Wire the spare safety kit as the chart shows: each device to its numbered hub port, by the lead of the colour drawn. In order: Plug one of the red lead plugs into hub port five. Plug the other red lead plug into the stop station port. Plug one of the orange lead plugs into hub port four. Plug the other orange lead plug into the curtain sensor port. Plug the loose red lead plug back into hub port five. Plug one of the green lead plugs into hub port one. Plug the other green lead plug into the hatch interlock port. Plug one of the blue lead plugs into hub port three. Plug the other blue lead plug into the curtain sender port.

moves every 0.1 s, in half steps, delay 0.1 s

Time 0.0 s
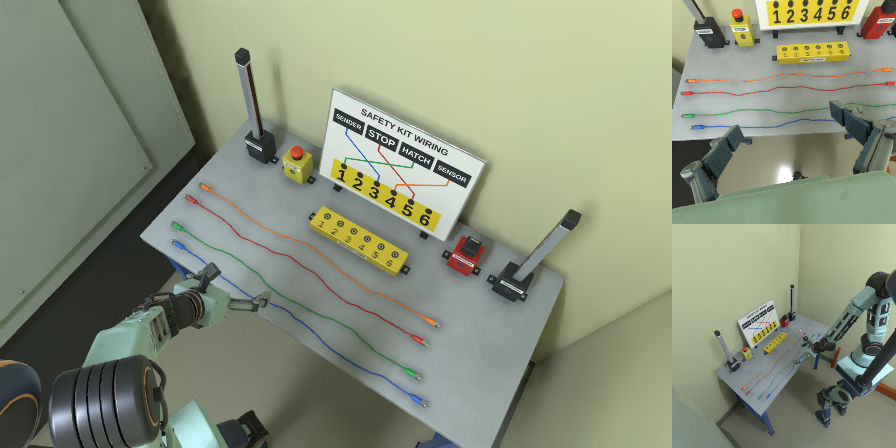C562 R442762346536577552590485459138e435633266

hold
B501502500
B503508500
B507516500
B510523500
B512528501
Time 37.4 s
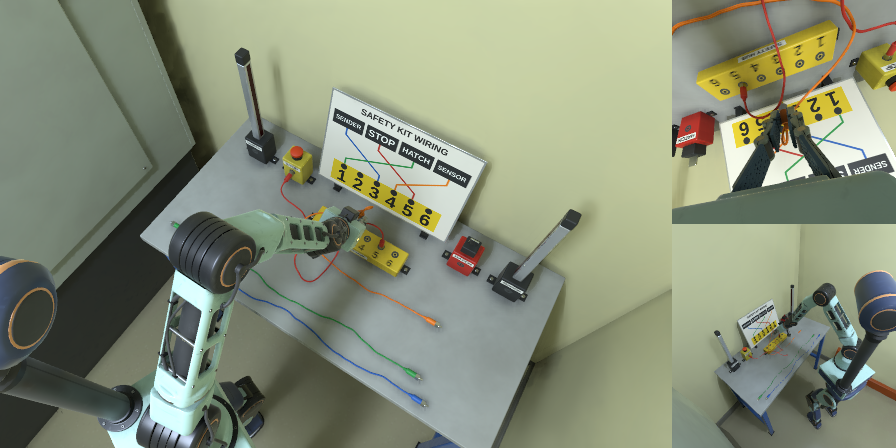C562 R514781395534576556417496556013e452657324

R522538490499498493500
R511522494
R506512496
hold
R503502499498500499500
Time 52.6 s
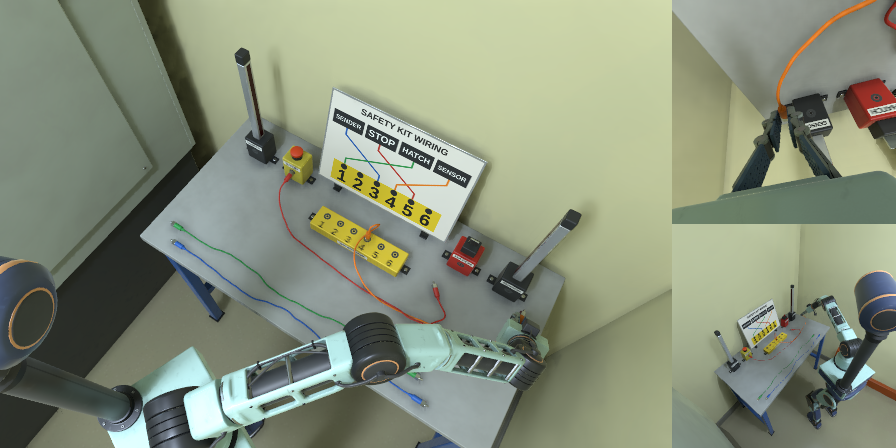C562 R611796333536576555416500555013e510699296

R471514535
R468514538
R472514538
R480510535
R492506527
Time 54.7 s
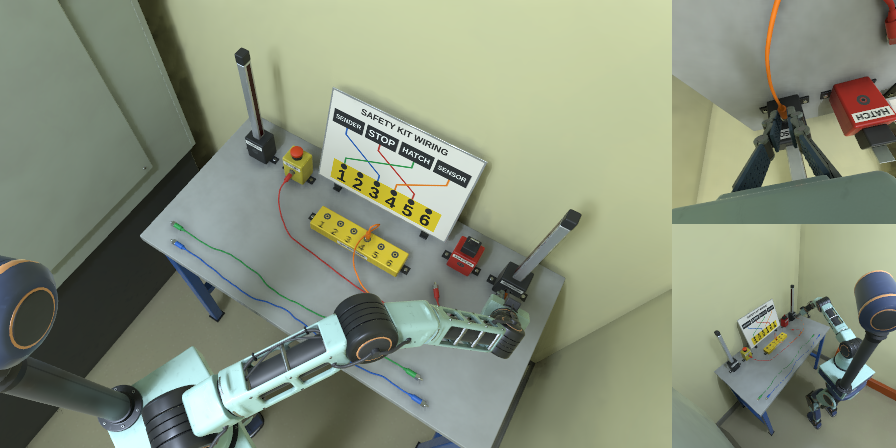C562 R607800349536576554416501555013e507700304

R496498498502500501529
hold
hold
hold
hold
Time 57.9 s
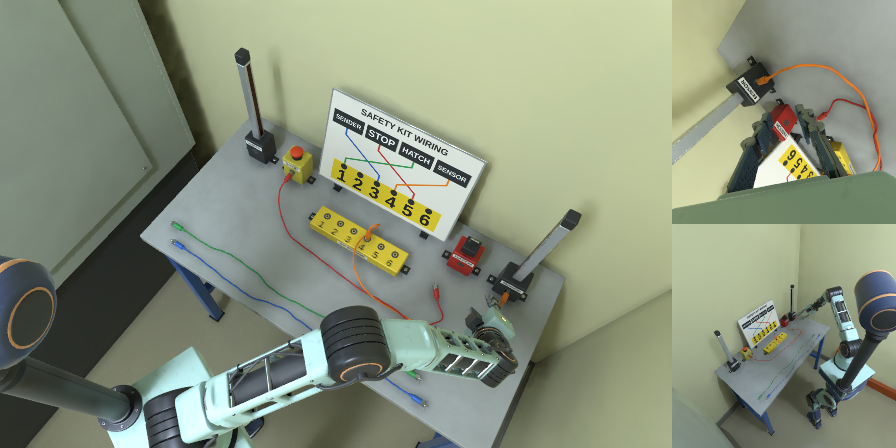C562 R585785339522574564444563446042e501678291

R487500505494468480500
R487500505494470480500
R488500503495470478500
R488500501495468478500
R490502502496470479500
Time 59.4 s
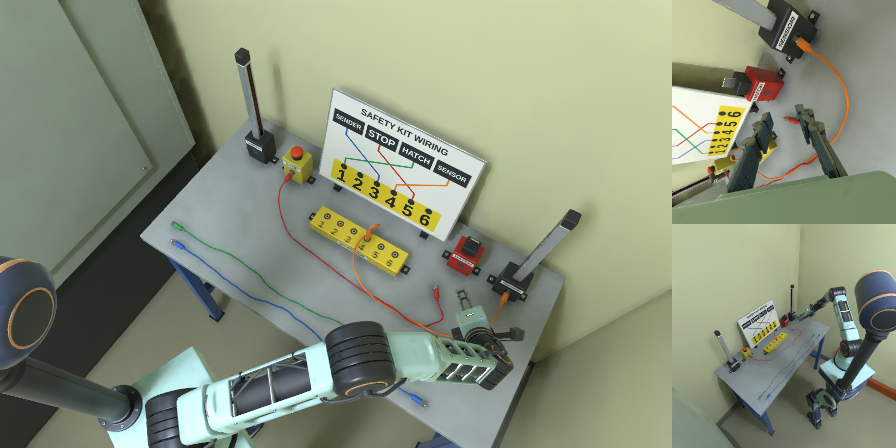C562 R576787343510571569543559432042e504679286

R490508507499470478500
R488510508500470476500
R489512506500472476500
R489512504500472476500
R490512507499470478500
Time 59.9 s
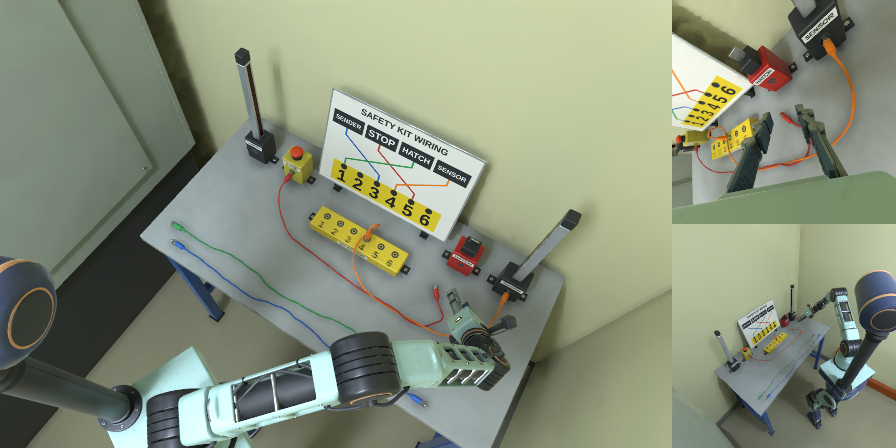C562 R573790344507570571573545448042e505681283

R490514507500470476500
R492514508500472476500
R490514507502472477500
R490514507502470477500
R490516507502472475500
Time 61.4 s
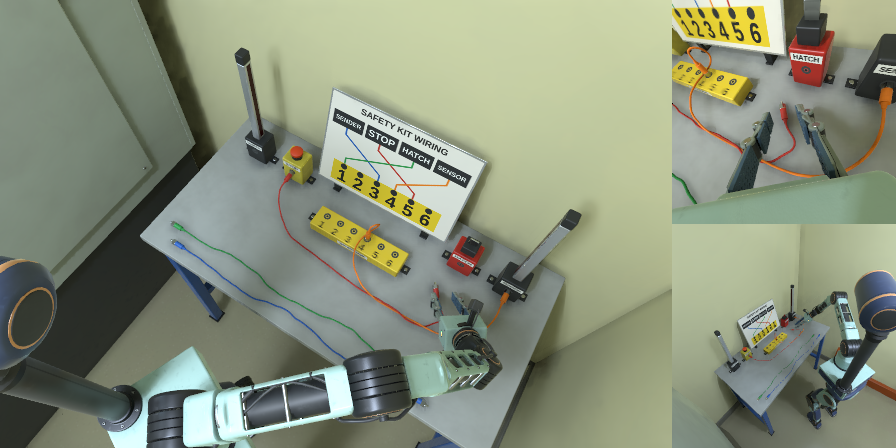C562 R568799349498567574600500502042e510689280

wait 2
R496516514500500500488
R493530525
R492542532
R495544526
R497536516
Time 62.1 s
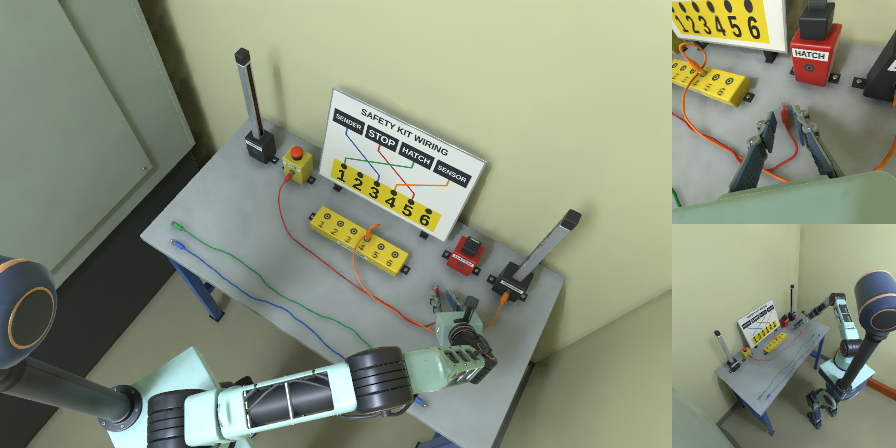C562 R566806354498567574600500503030e512695283

R501520507
R499510502
R499504502
hold
hold
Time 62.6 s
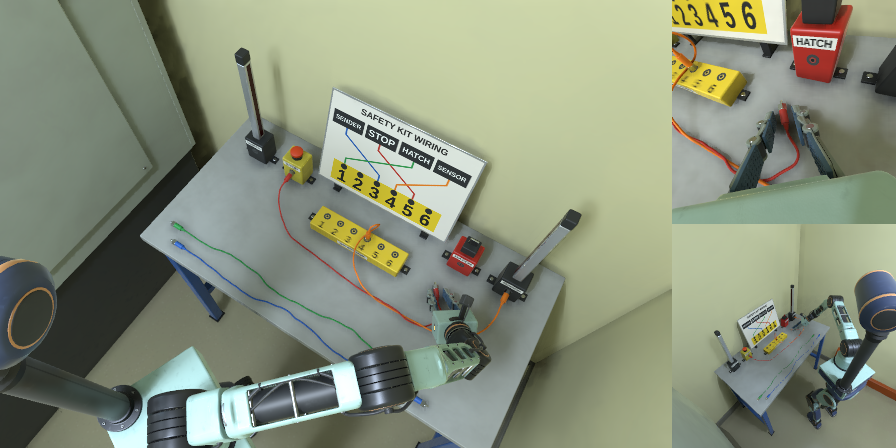C562 R566810355498567574600500502030e513698283

hold
R500500500500500500470
hold
hold
hold
hold
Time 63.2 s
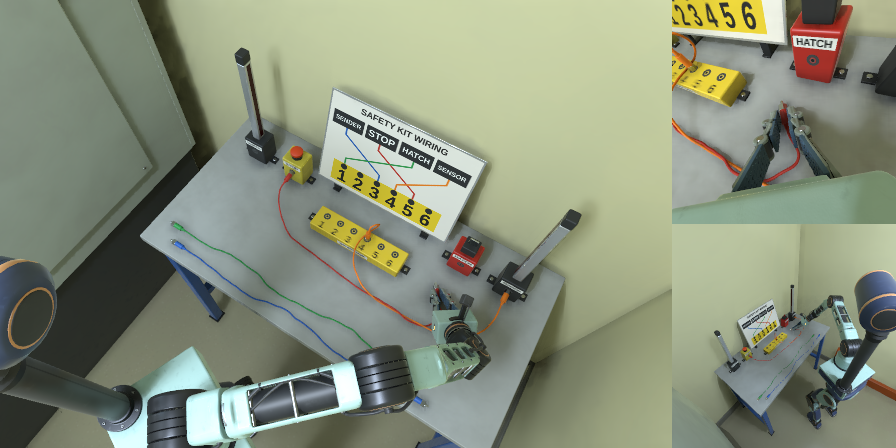C562 R566810355498567574600500502013e513698283

hold
hold
hold
R500480500500502500500
R498460499499504502500
R496460498498512510500
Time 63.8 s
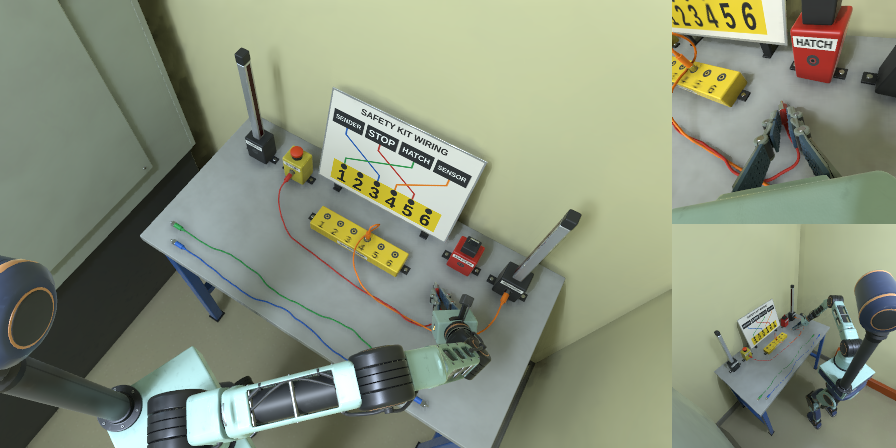C562 R566808355499567574600500501013e511694283

R496472500498522519500e490472498
R496482500500526524500
R495484498499528526500
R494486499499528526500
R493486501498528525500
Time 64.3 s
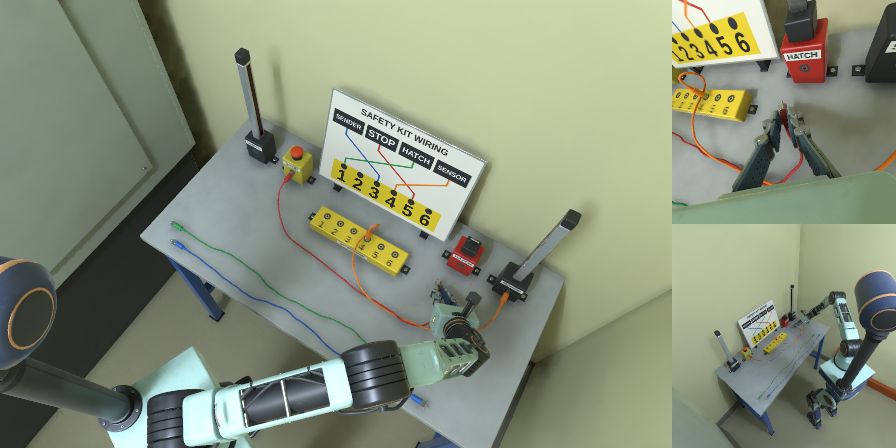C562 R565800355502568573595522477013e508687284

R494486499498530525500
R494486499498530523500
R493486501500528524500
R492486503500528524500
R490488502500528524500
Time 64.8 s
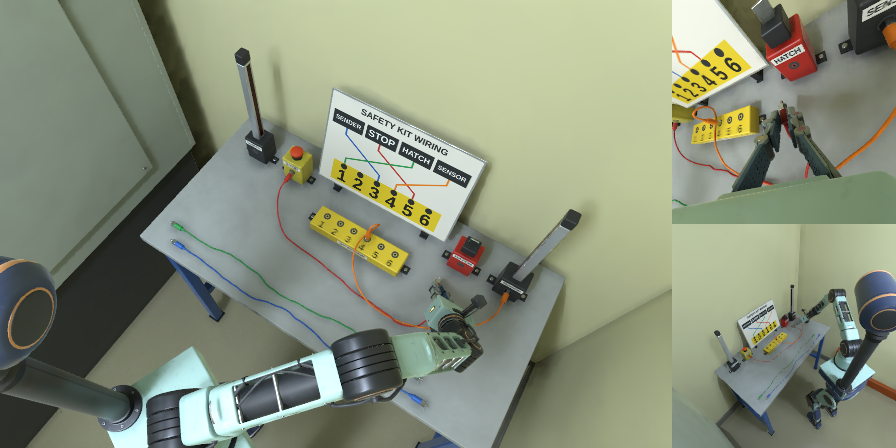C562 R563797355506570572579540455013e505681286

R490488502500530524500
R488488501502530525500
R488486503503528523500
R487488505501528522500
R486490507500530524500
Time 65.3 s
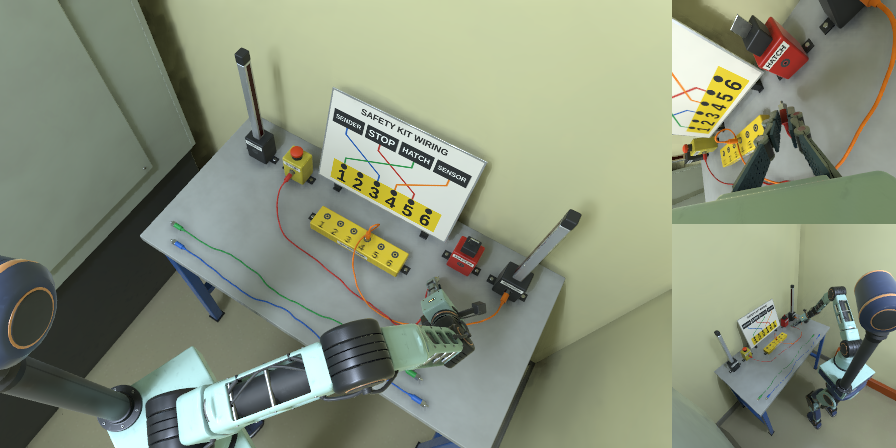C562 R560794356510570570553556436013e501675288

R486490507502530525500
R487488505503530523500
R486488507503530523500
R485490509503528523500
R484492511503528523500
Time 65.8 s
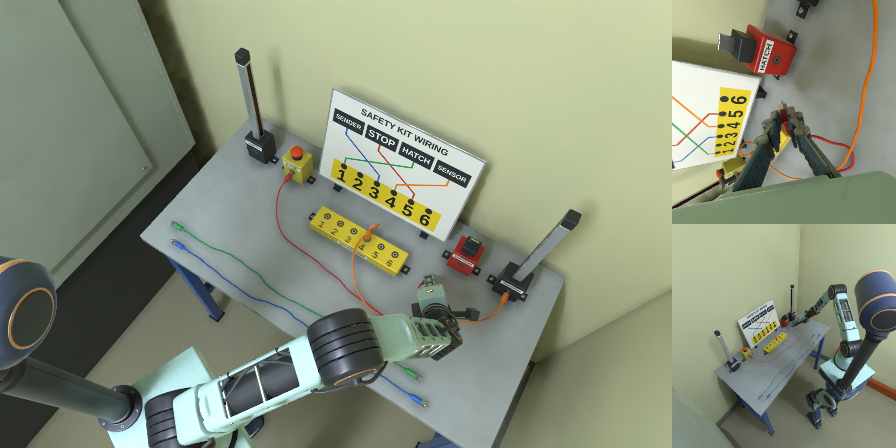C562 R556791358514572568519566427013e496670290

R483492510503530523500
R482492512504530521500
R483492514505530522500
R483492514505530522500
R482492516505530522500
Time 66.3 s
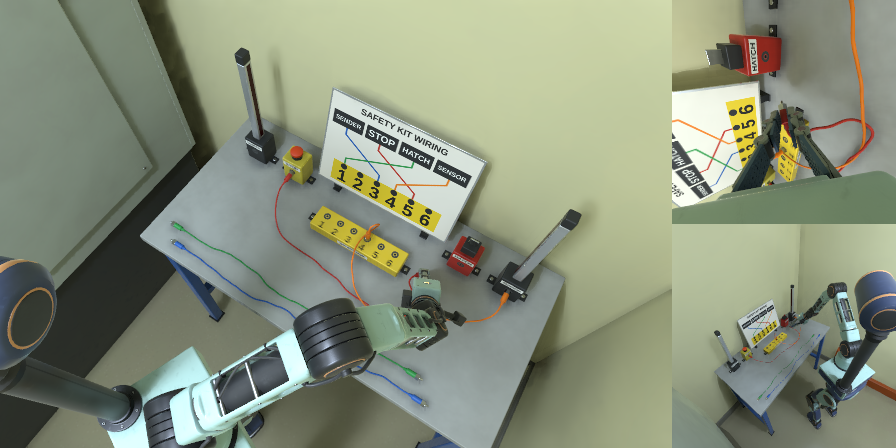C562 R552789361518572567483569430013e492666292

R482494516505530522500
R482494516505530522500
R482494516505530522500
R479494517505530522500
R481496518505530522500
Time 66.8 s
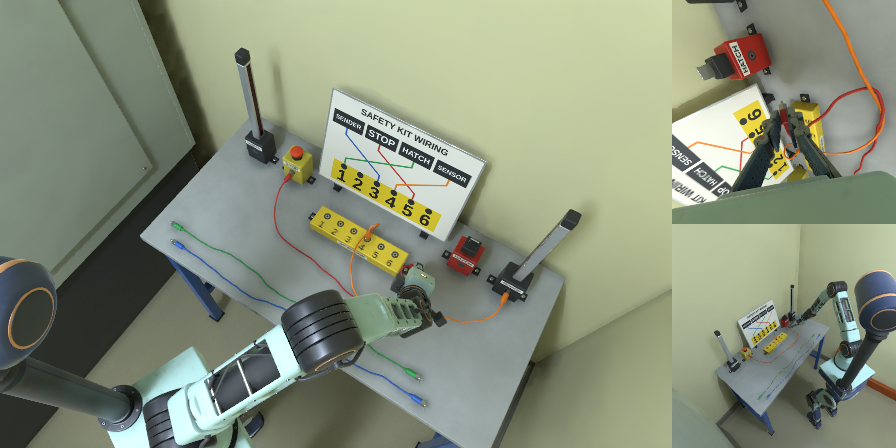C562 R546787365521573565450565443013e488663294

R481496518506530520500
R480496520508530521500
R481496522508530521500
R482496521508530521500
R481496522508530521500
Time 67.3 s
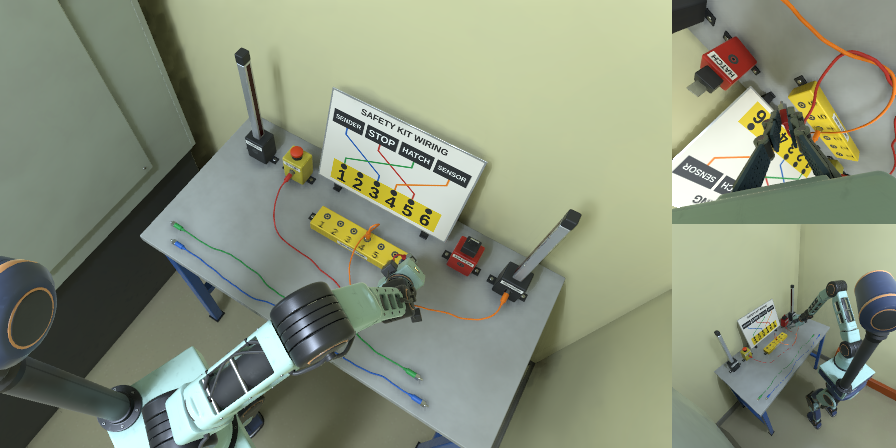C562 R541786371525574563424555466013e485661296

R481496522509530519500
R479498522509532519500
R481500518509530519500
R483502519509530519500
R485502519511530520500
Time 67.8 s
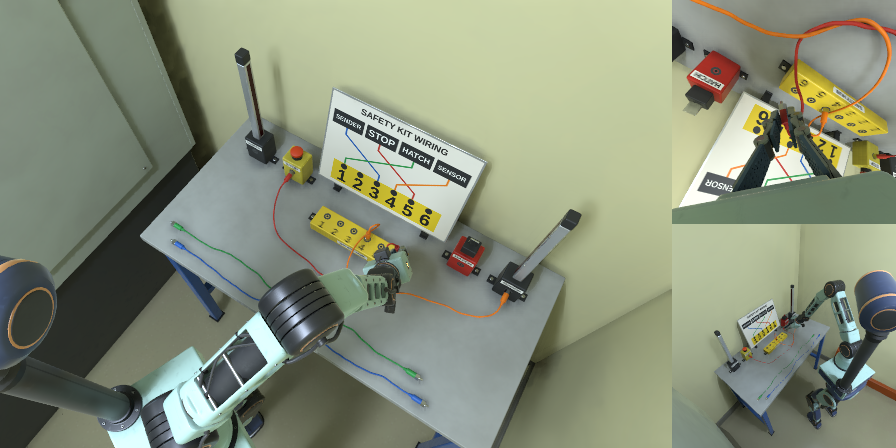C562 R536785376529574561409541495013e482659300

R482504521511530520500
R483504519511530520500
R483506519511532520500
R485506519511532520500
R486506518510530517500
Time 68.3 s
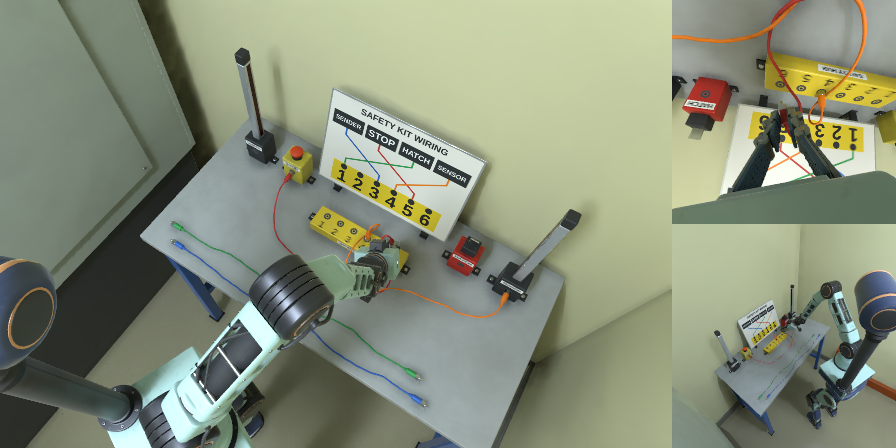C562 R531787381533574559406521526013e478660306

R486506518510528517500
R486506518510528517500
R489506515509524515500
R491504511507518510500
R492502508506512507500
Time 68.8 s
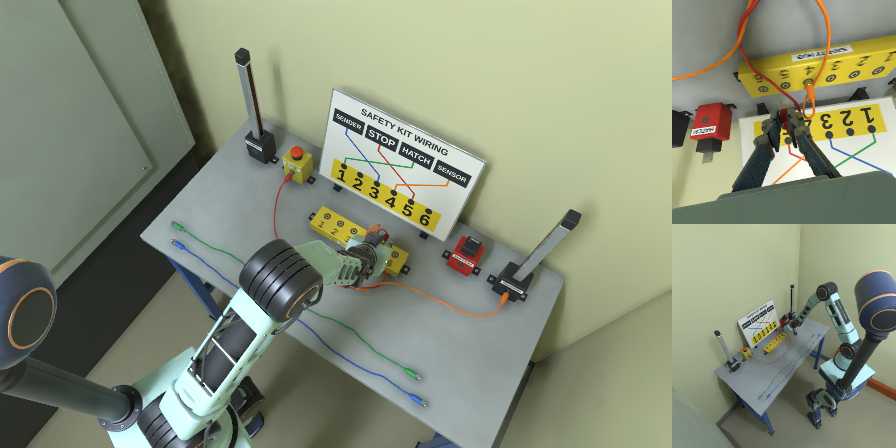C562 R528788386536574556414504551013e474660312

R496502505502506505500
R499500502501502503500
R500500500502502501500
hold
hold
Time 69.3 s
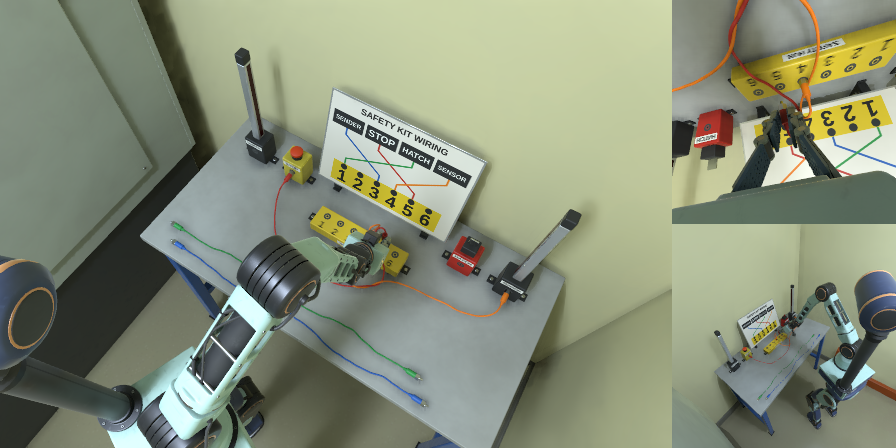C562 R527789387537574556416500555013e474661312

hold
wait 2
R497514501503500499500
R496528500508500497500
R498532499
R498528499503500499500
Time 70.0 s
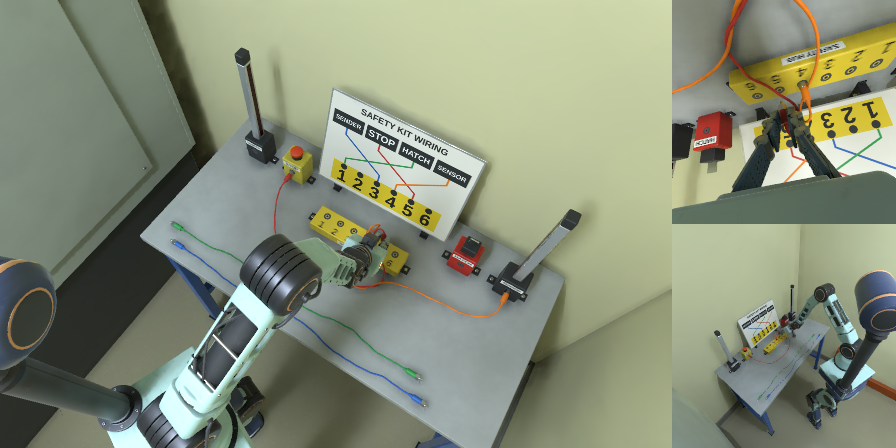C562 R526793387538572559416499555013e476664315

R498524499
R500520500
R500520500
R500520500
R500524500
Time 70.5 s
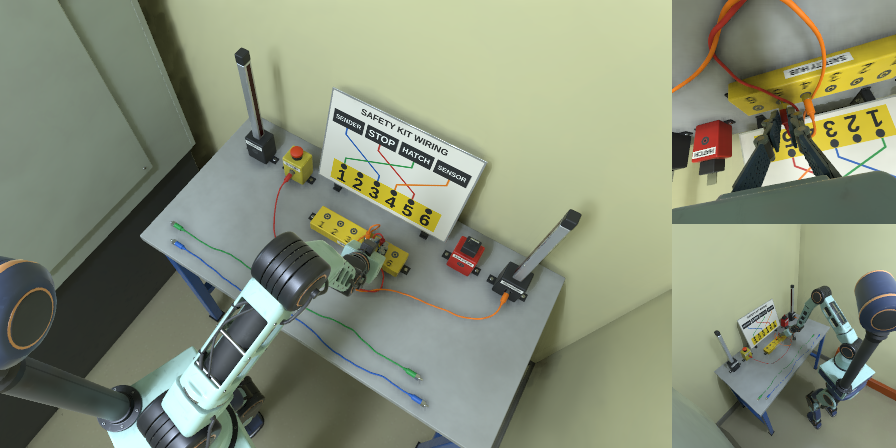C562 R526798387538570560416499555013e479668318

R500528500
hold
hold
hold
R500506500
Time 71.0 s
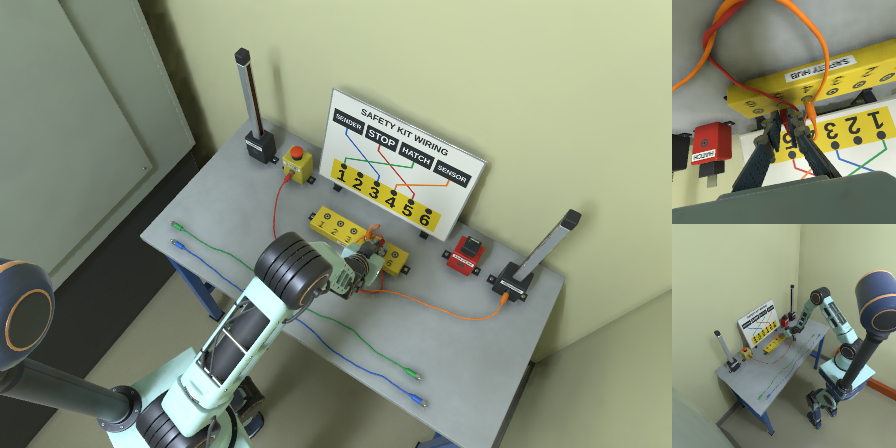C562 R526800387539569561416499555013e479669318

R500496500
R500494500
hold
hold
R500494500500500500514
R501494498500500500513
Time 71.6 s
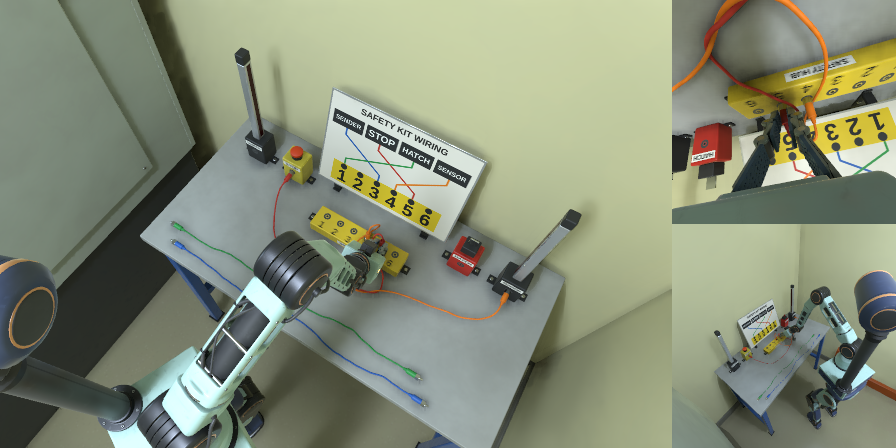C562 R526799387538572559416499555013e479668318

hold
R496502498
hold
hold
hold
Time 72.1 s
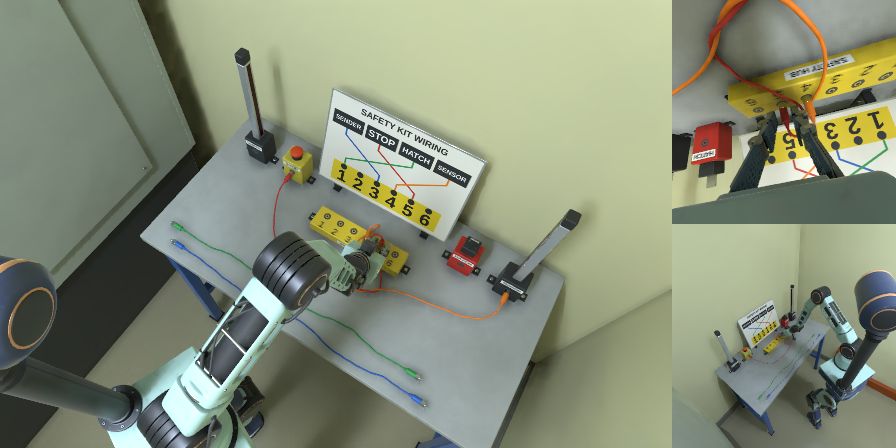C562 R526799387538571559416499555026e478668317

hold
R498494495
R491482485
R485470476
R479462469
R475456463
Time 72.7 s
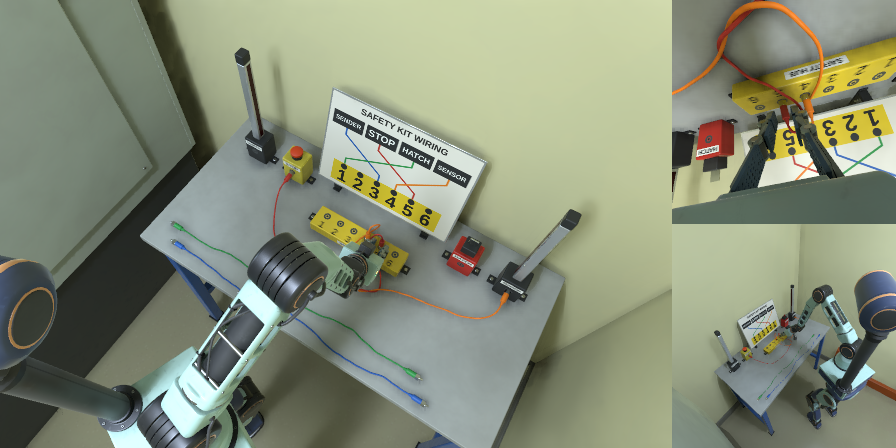C562 R524794383538571559416499555026e475662313

R473450457
R472452459
R479458464
R486472476
R493488490
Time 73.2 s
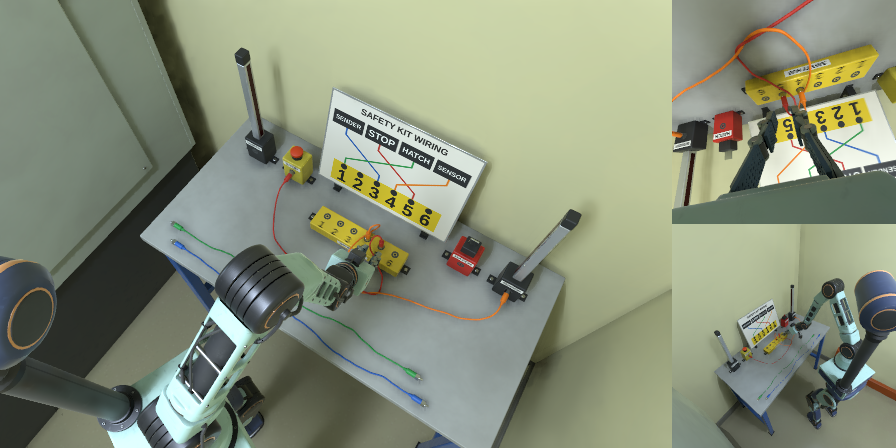C562 R517782372538571559416499555026e467651303

hold
hold
hold
R485496504502504505516
R468490508502506514500
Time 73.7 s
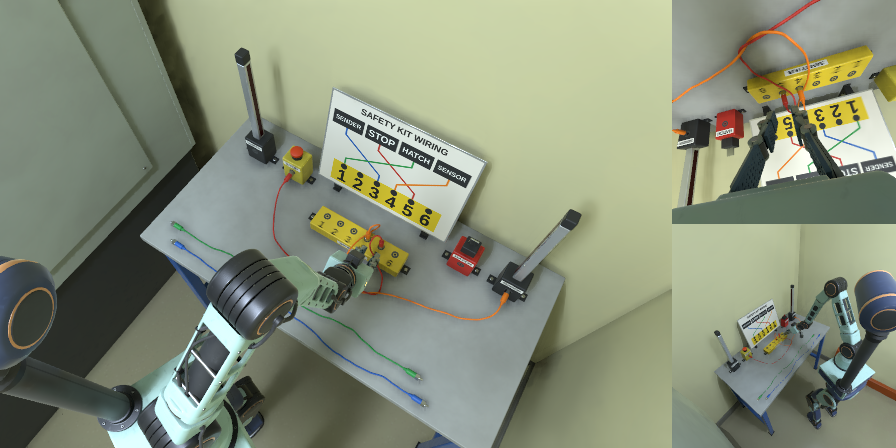C562 R517781372538572559417499555027e467650302

R450480513503510523500
R437474518503514528500
R425474521503514532500
R422474522502514534500
R424476523502516534500
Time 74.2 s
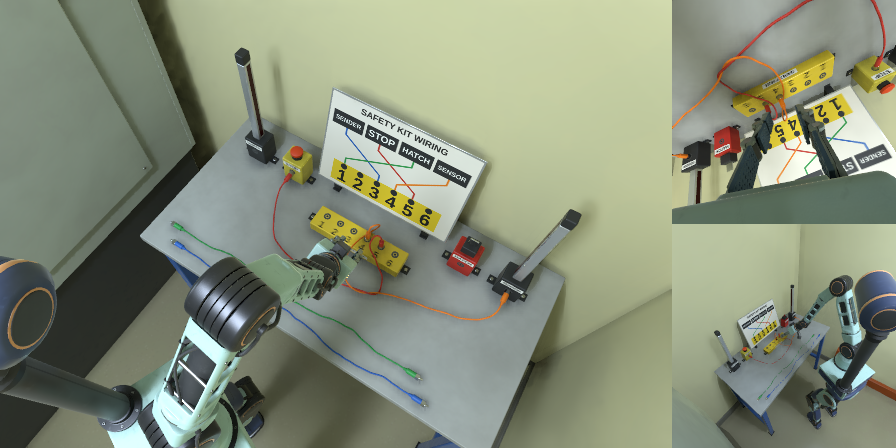C562 R500775376526578557427478564042e460645295

R424480523502516534500
R422484522501516533500
R424486523501516533500
R424492523498516534500
R422496522496518533500
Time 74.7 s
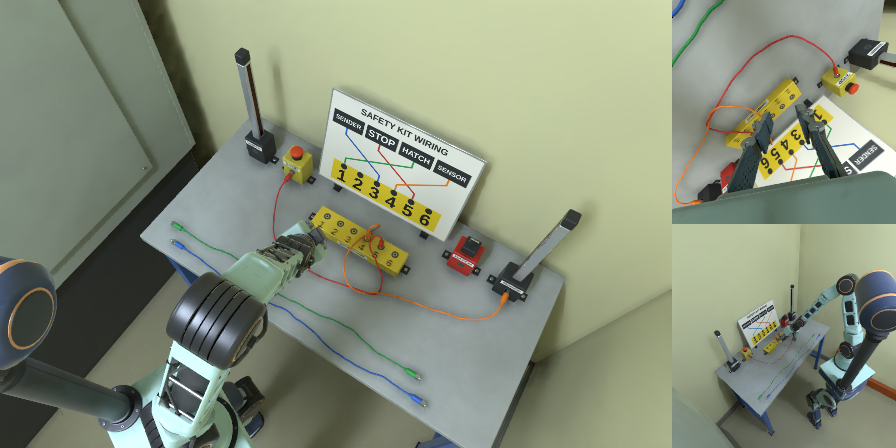C562 R479770382510583555448458574042e459643291

R422498522496518533500
R422500522496516533500
R425502521494516532500
R424502523494516532500
R424500523494518532500
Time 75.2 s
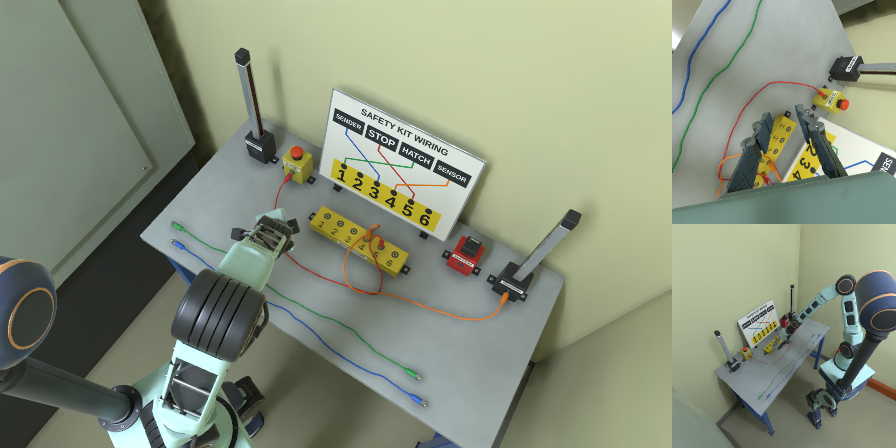C562 R456769389491586550479450584042e459644295

R425500521494518532500
R422502522496518533500
R423506521494518534500
R425512521494516534500
R424518523492516532500
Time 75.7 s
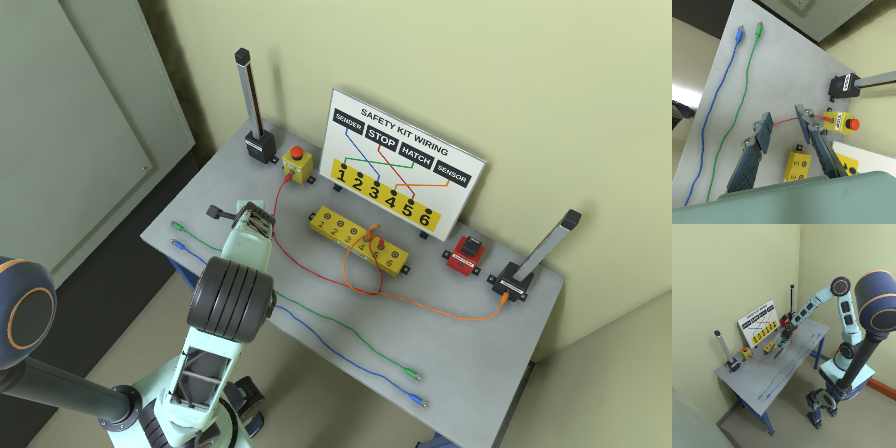C562 R434771395473584547510454588042e463648302

R425524521491516531500
R423532521491516531500
R423540521490516533500
R425548521488516532500
R425556521486516531500
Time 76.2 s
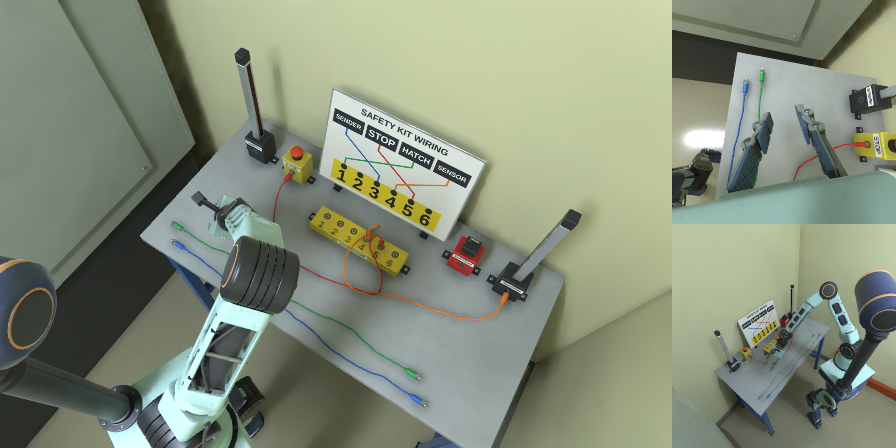C562 R416779400457579544533468589042e471661316

R425560521486514531500
R430560519487514529500
R435558517486514527500
R445548515488512521500
R456538511492508518500
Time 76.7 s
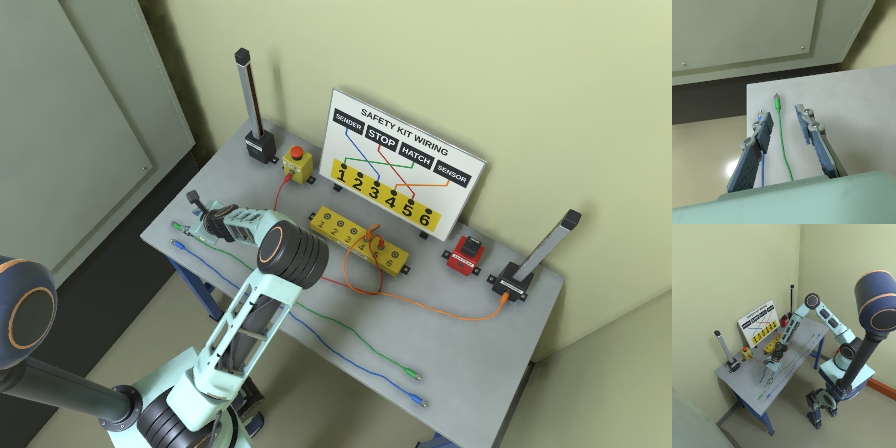C562 R396794405443572540551492586042e479685332

R473524508496506514500
R487514505
R495506502499502502500
R496502500499500502500
R498502499
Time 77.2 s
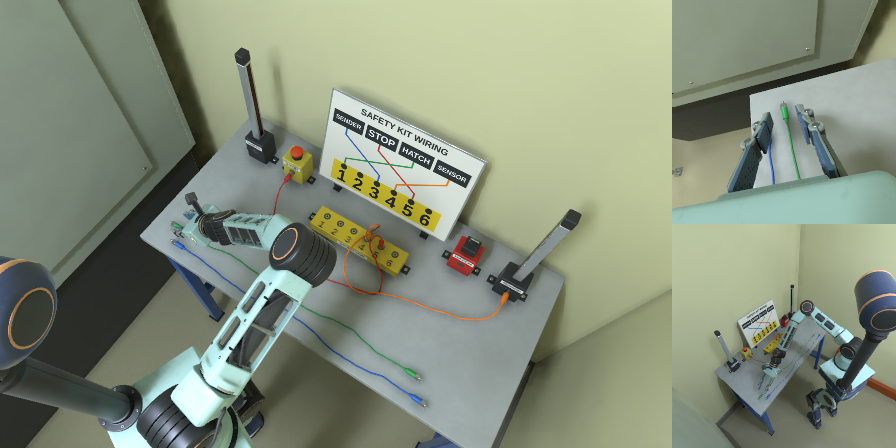C562 R390799407439568540555500584042e481693335

hold
R500500500
hold
hold
R490514507500500500488
R479530513
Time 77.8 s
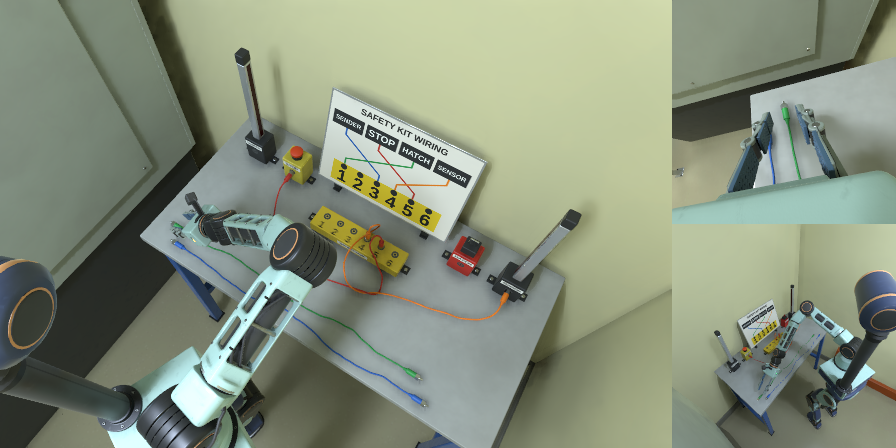C562 R390801407438568540555500584042e481694335

R476540514
R482540512
R490532509500502500500
R496522505
R499510502
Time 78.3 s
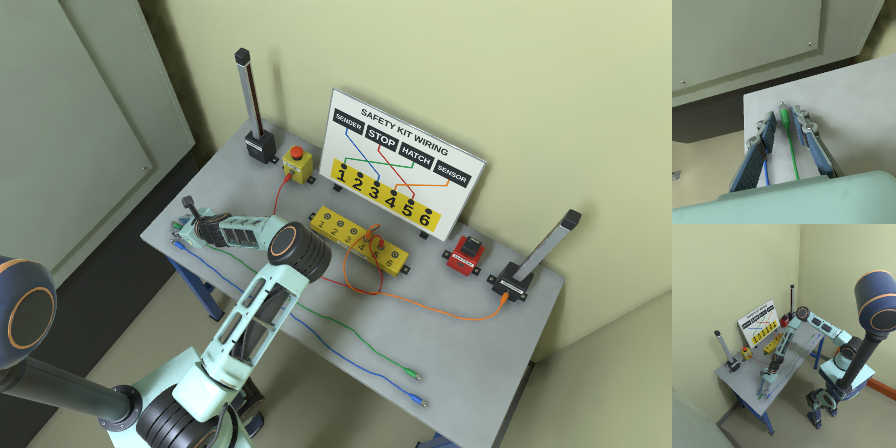C562 R385810410439568540555500584030e479704340

R500504500
hold
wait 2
R500500500500500500470
hold
hold
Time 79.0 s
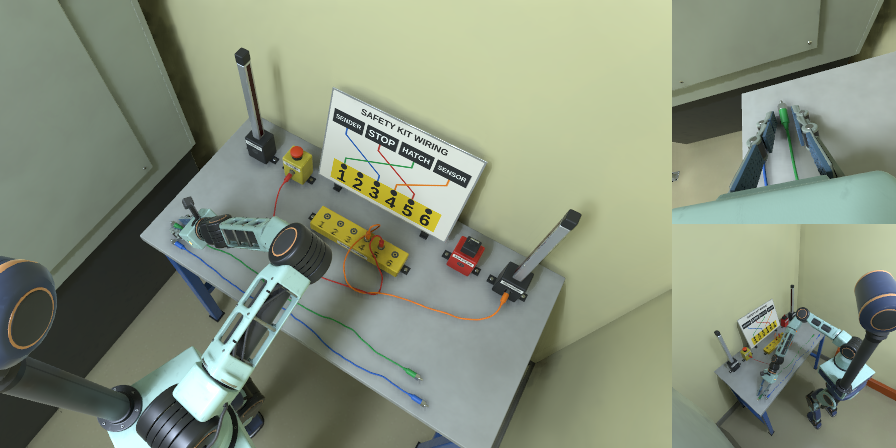C562 R385810410439568540555500583020e479704340

hold
hold
hold
hold
hold
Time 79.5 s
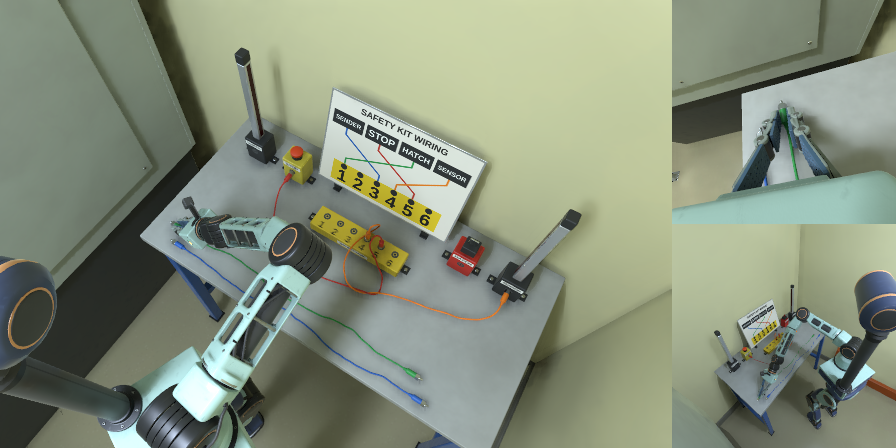C562 R385810410439568540555500583013e479704340

R500480500
R503456499502498496500
R515434500506494487500
R526420501512490479500
R532414501515488472500
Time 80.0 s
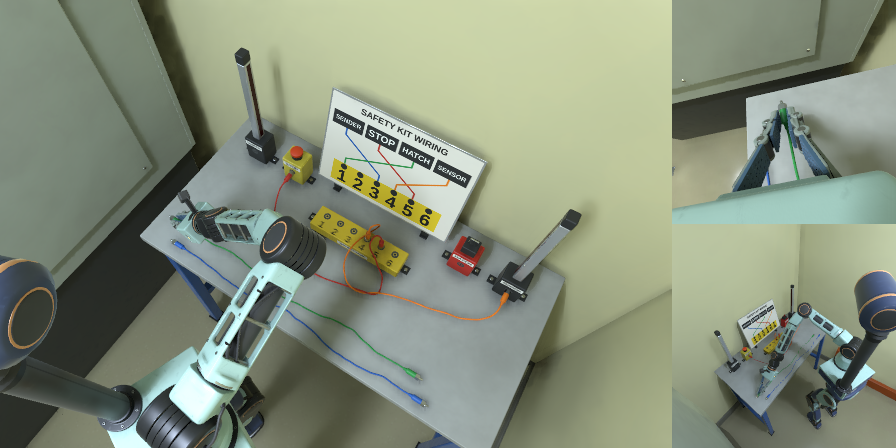C562 R389797410443571542551491585013e474687337

R535416500516486470500
R539422502515486467500
R543432502513484466500
R550442500512482468500
R555454500509482469500
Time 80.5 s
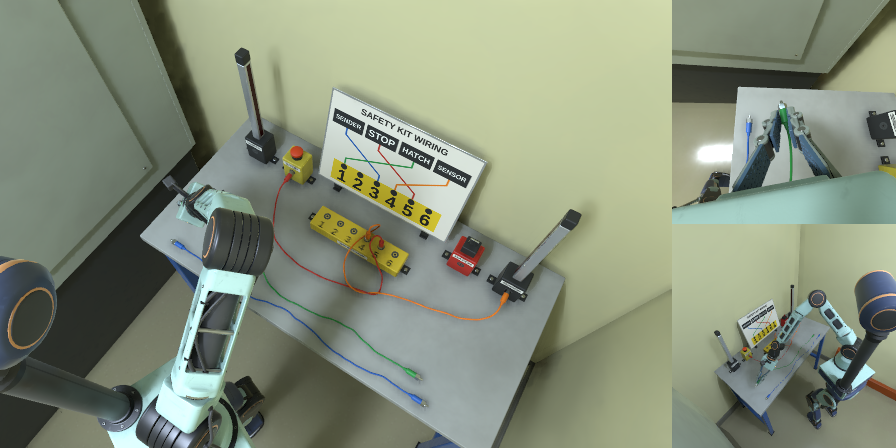C562 R400777410459579545532466588013e455659324

R560468503508482468500e447456468
R562480503506482468500e454470475
R567486501504480467500e461478480
R572490501504480467500e465482485
R572492501504480467500e470484489
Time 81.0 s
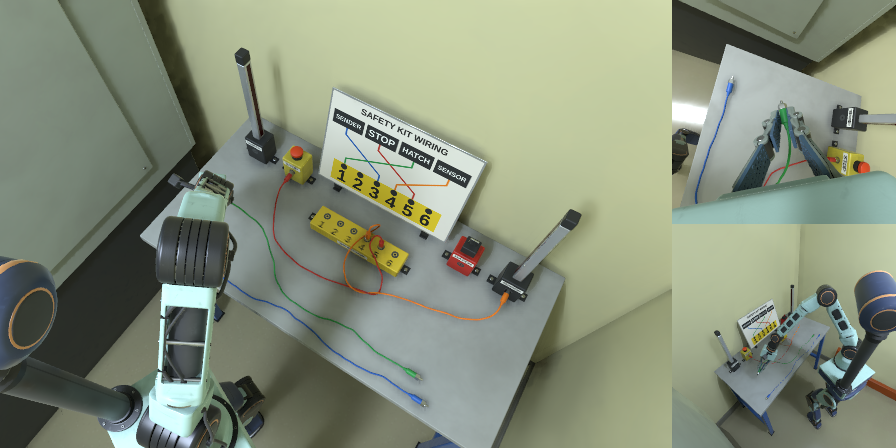C562 R418772411476587544504456590013e444650317

R569492502504482467500e474488490
R569490502504482467500e475490491
R568492500502480466500e477492492
R567492501504480467500
R569490502504482467500
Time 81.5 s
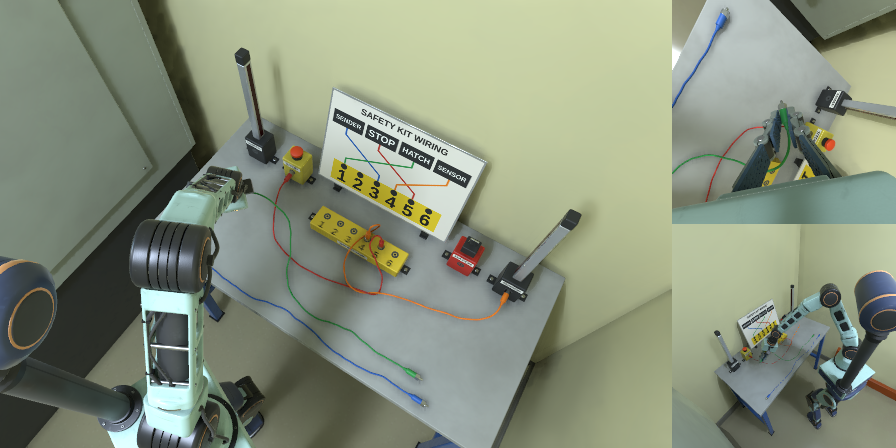C562 R437769411495589545473456586013e439648315

R570492500504482467500
R567492501504480467500
R567490501503480469500
R567490501503480469500
R567490501504482467500
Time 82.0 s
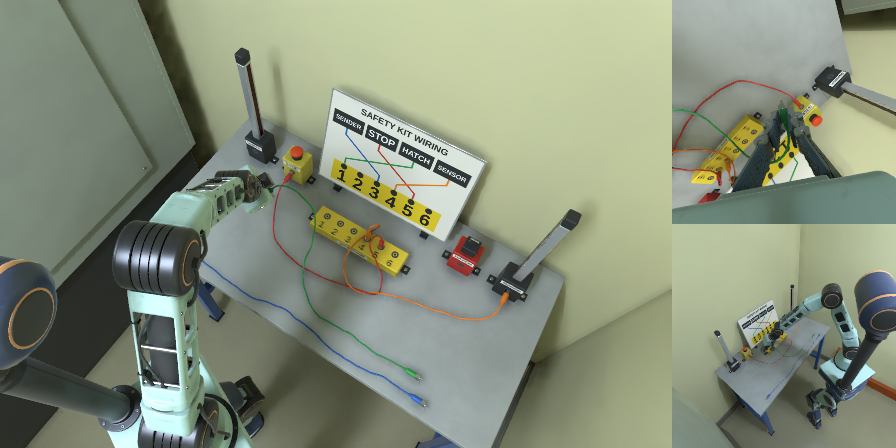C562 R456767412513587548445465576013e436647314

R567490501504482467500
R567492501504480467500
R570500500503482469500
R574520502503482469500
R572542501500482470500
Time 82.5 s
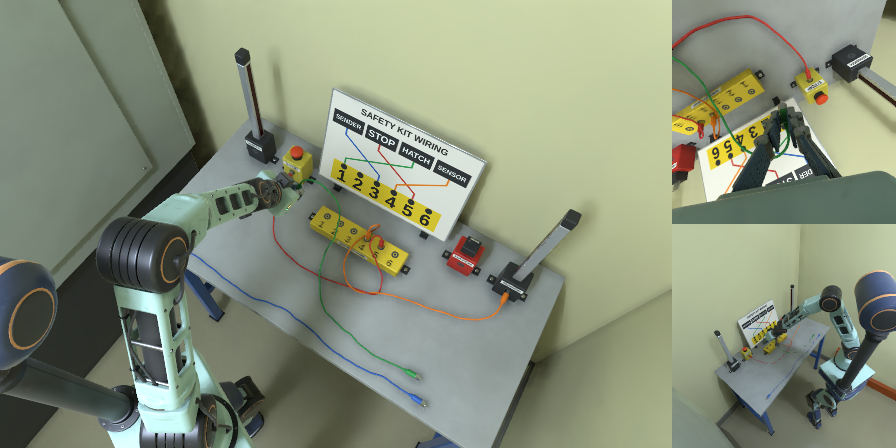C562 R477769412529578556423485562013e429649318

R565566502499486473500
R554578502498490479500
R541572501498494486500
R531558499498496490500
R518538499499498493500
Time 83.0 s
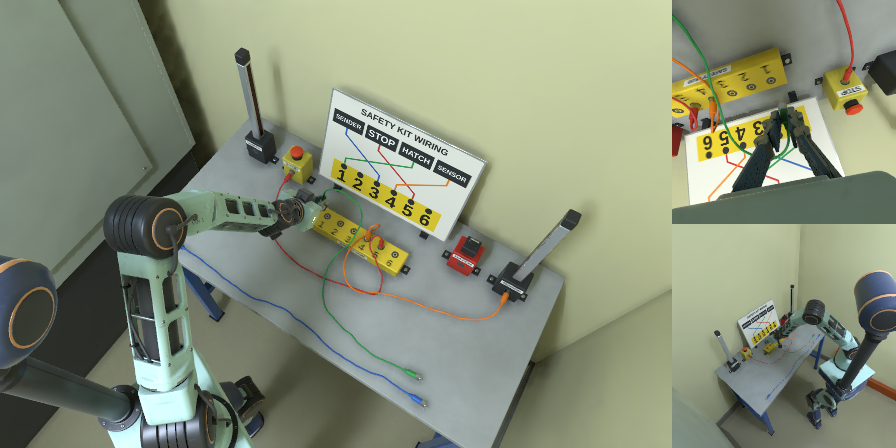C562 R489785412536574557417498555013e423664335

R511524500500500496500
R504512500499500497500
R503506499
hold
hold
